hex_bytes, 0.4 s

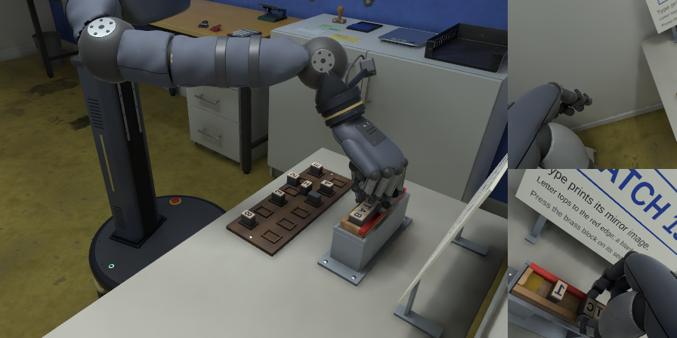R 182 385 505, 1 100 0, 72 0 -70, 10, tips 15 29 124, 15 64 125, 6 45 63, -10 42 56, -22 42 51. L 177 165 906, 0 100 0, -92 0 40, 96, tips 15 12 123, 21 -106 124, 4 -106 125, -13 -107 122, -28 -104 102. Base. Camera 481, 0 54 84, 100 0 0

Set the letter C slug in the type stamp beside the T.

80A7E67238027FF7F3C7A7FD7A38028028577FF8007F384D8097E183E8017EB831800800800800800800000800800800800800800800800800800800800800800800800800800
